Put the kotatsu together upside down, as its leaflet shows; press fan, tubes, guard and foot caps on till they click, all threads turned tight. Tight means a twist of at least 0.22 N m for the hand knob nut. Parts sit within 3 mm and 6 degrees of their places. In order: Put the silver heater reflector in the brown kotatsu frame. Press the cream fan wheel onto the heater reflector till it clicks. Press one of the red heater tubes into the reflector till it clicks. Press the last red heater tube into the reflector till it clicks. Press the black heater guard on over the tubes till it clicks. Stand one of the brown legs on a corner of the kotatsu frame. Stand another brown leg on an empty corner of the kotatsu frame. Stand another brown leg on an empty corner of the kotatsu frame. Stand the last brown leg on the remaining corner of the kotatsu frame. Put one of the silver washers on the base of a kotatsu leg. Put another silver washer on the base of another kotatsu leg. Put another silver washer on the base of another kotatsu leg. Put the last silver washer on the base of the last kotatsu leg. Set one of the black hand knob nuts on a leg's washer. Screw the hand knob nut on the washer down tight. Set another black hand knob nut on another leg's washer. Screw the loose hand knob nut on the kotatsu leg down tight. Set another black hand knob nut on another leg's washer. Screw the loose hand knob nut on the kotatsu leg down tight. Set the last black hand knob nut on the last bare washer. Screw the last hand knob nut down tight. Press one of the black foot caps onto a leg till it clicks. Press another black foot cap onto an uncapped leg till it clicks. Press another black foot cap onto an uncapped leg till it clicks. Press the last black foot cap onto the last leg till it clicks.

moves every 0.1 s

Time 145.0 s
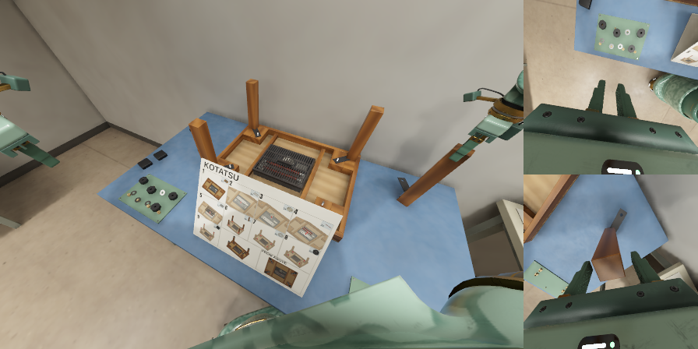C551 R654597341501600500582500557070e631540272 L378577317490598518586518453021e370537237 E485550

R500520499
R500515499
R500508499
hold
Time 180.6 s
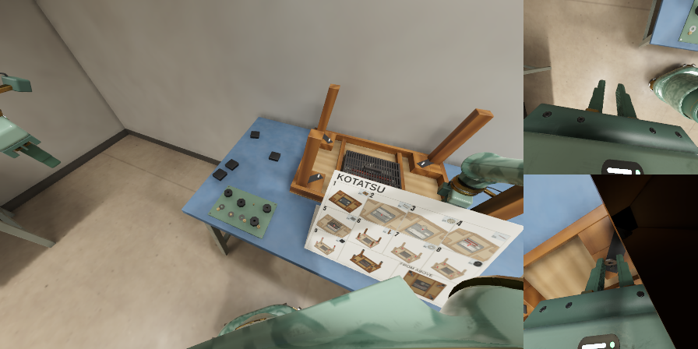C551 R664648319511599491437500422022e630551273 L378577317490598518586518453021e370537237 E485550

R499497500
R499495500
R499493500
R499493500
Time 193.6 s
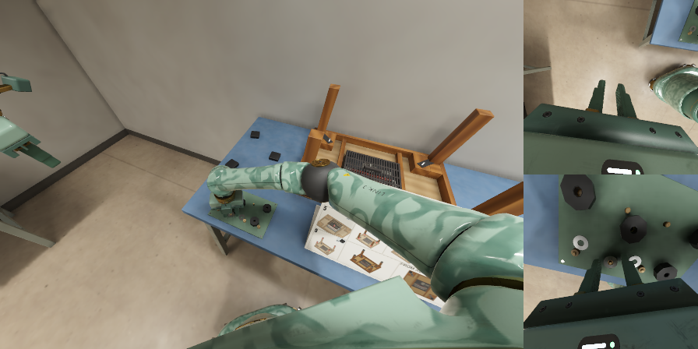C551 R472661324500600500600500509037e535578303 L378577317490598518586518453021e370537237 E485550

R500499500
R500499500500500500464
hold
hold
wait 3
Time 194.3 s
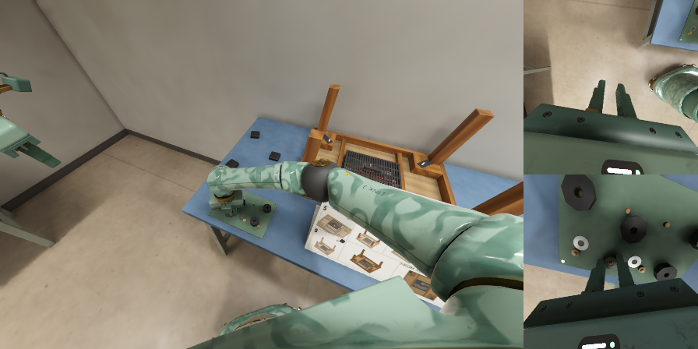C551 R472661324500600500600500509022e535578303 L378577317490598518586518453021e370537237 E485550

R500493499
R500485499
R500474500
R500465500
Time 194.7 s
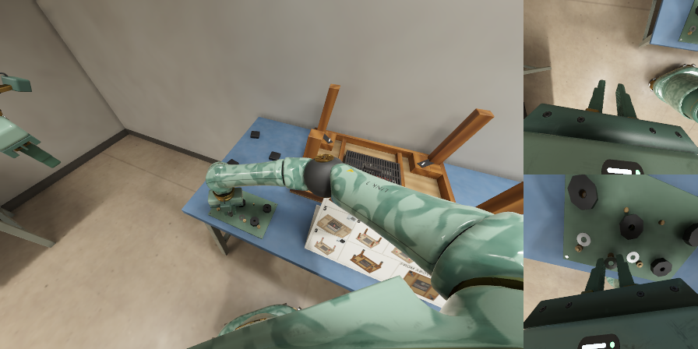C551 R472657324500600500600500509022e537576305 L378577317490598518586518453021e370537237 E485550

R501451500500500500500
R500440499
R500433500
R500430499
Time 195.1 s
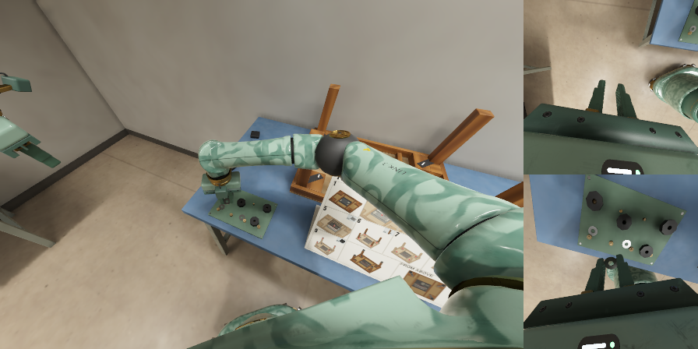C551 R472632324499600501600501509022e542564311 L378577317490598518586518453021e370537237 E485550

R500430499
R500431499
R500433499
R500437500
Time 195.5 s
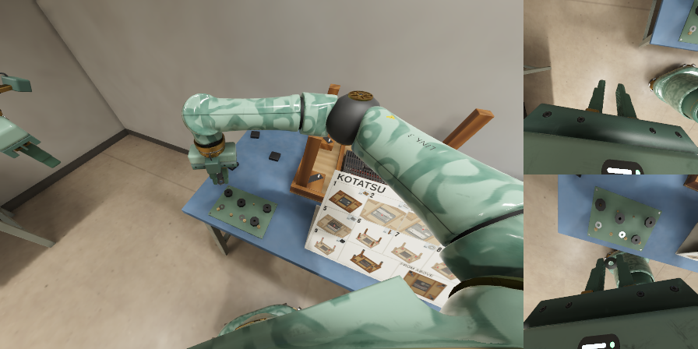C551 R472604324500600500600500509022e544546315 L378577317490598518586518453021e370537237 E485550

R500452499
R500468499
R500485500
hold
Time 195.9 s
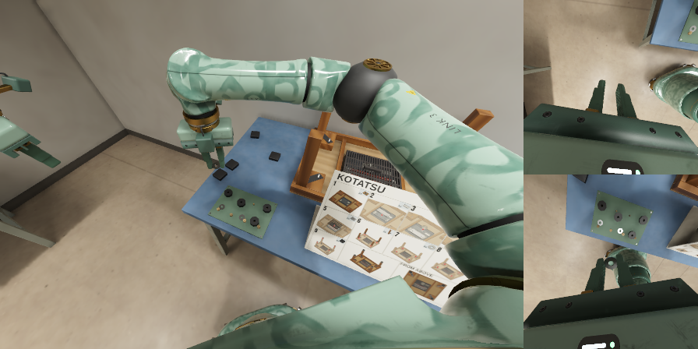C551 R472590324500600500600500509022e544536315 L378577317490598518586518453021e370537237 E485550

hold
R500499499
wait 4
R500499499
hold
hold
hold
B499498501
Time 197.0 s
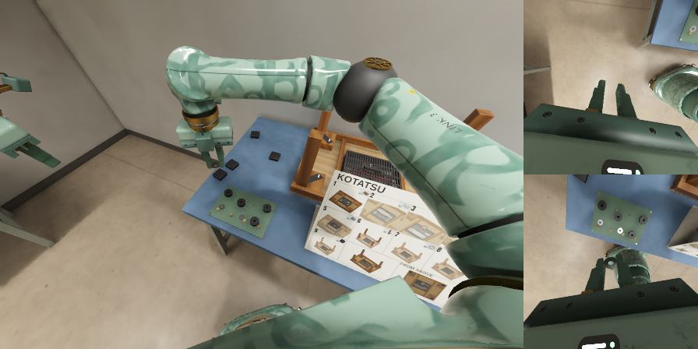C551 R472589324500600500600500509022e544536315 L378577317490598518586518453021e370537237 E485550

B497494504
B493487510
B489479516
B485472521
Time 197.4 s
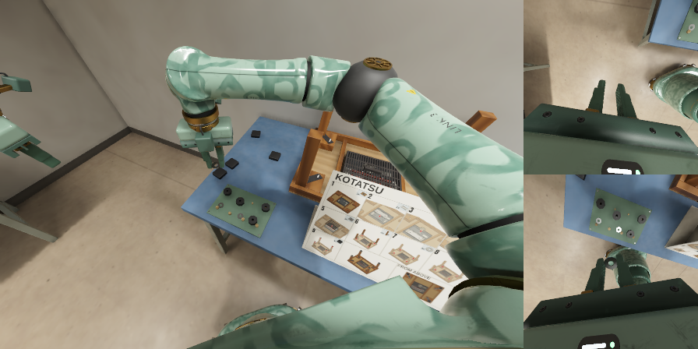C551 R472589324500600500600500509022e544536315 L378577317490598518586517453021e371537237 E485550

B481466525
B478460530
B476456534
B474451537
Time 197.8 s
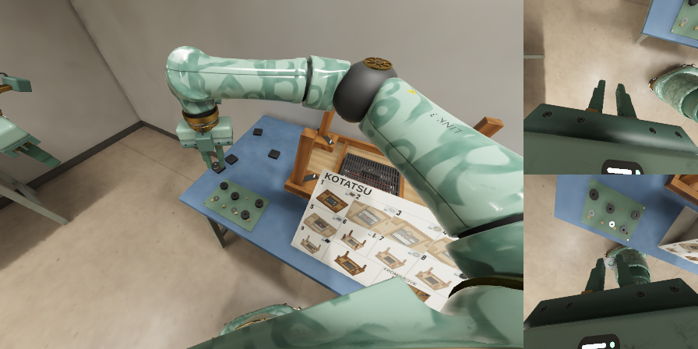C551 R472589324500600500600500509022e544536315 L378577317490598518586518453021e371537237 E485550

B473448539
B472447540
B472446540
B472446540
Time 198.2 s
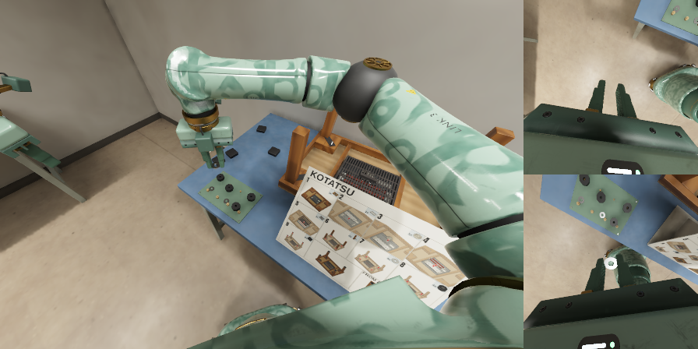C551 R472589324500600500600500509022e544536315 L378577317490598518586518453021e371537237 E485550

B472447539
B473450537
B475453535
B478459531
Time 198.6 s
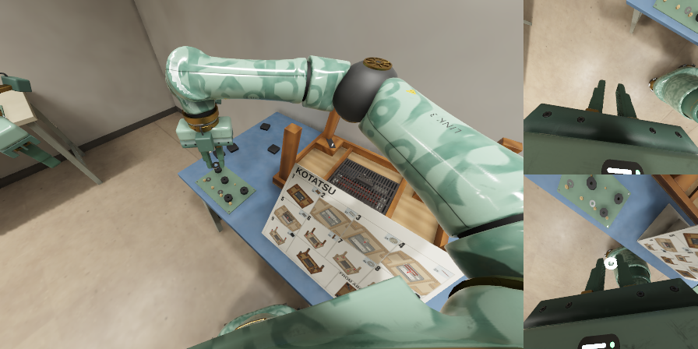C551 R471589324500600500600500509022e543536315 L378577317490598519586518453021e370537237 E485550

B481464528
B484470523
B487476518
B491483512
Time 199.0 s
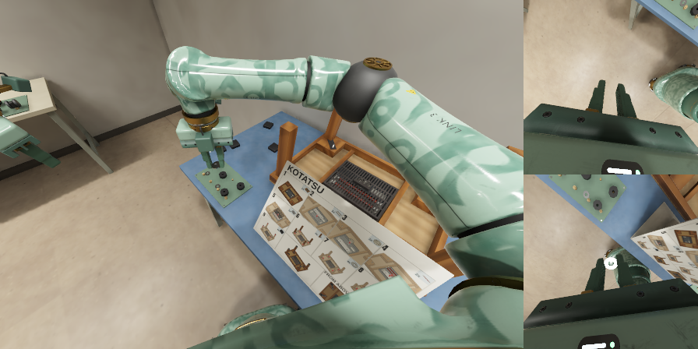C551 R471589324500600500600500509022e543536315 L378577317490598518586518453021e370537237 E485550

B495491507
hold
hold
hold
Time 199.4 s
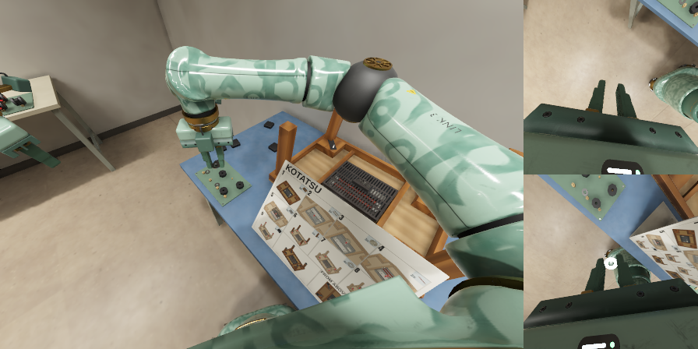C551 R472589324500600500600500509022e544536315 L378577317490598518586518453021e371537237 E485550

hold
R510498500500502500500
R522497501500504500500
R541495503501507500500
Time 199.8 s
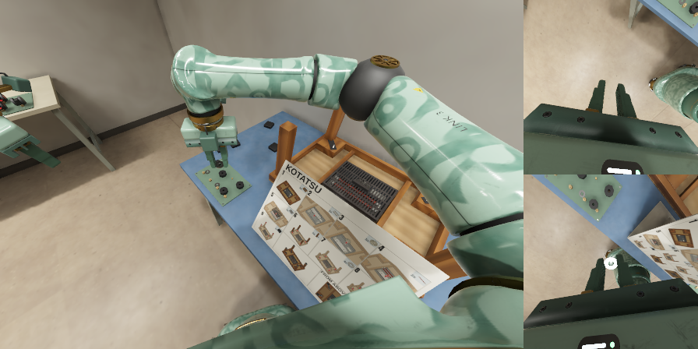C551 R476589324500600500600500506022e548535316 L378577317490598518586518453021e371537237 E485550

R557493503501510500500
R567492503501512500500
R569491503501512499500e564494494
R570492504500512499500
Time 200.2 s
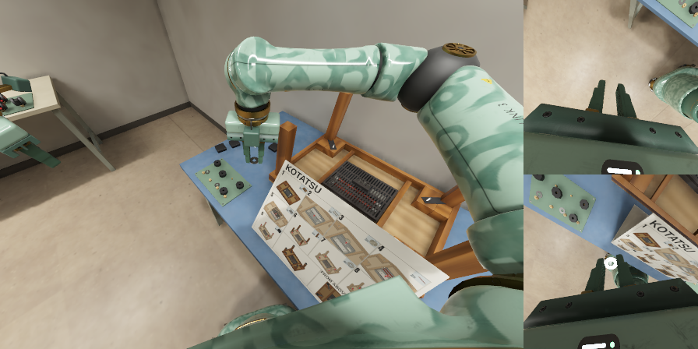C551 R497586326499600503600501493022e573532315 L378577317490598518586518453021e370537237 E485550

R571492504500513499500
R571491503501513499500
R571491503501513498500
R571491504501512498500
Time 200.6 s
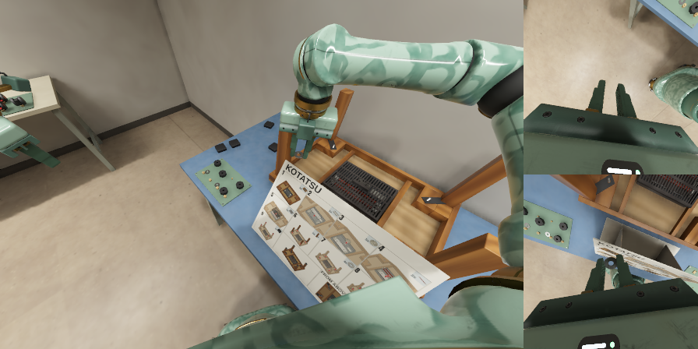C551 R526583327500600504597501475022e600530305 L378577317490598518586518453021e370537237 E485550

R571491504501512499500
R572492504501513499500
R572492504501513498500
R572492504501513498500
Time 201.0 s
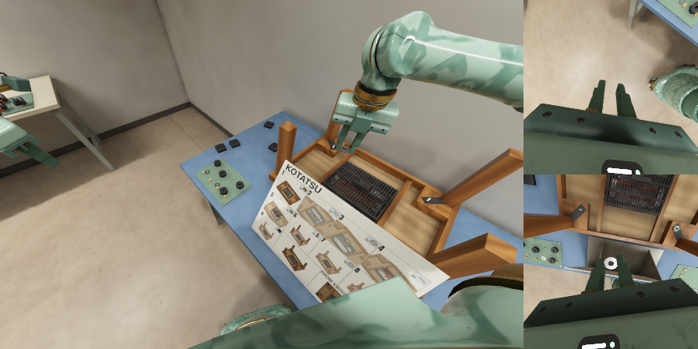C551 R559579329502600506590501456022e620532288 L378577317490598518586518453021e370537237 E485550

R571492503501513498500
R572491504501513499500
R571491504501512499500
R571491504501512498500
